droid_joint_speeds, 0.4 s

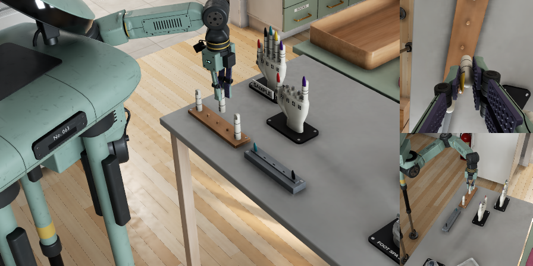R joints -53 105 76 111 71 97 -144, 663 -37 122, 0 0 -100, 99 -11 0, 16. Torso joints 592. Base. Camera -509 -884 1034, 63 51 -59, 58 -81 -7

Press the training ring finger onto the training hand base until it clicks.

[0.57, 0.25, -0.03, -0.58, -0.16, 0.16, -0.07, 0.93, 0.000, 0.000, 0.000, 0.000]
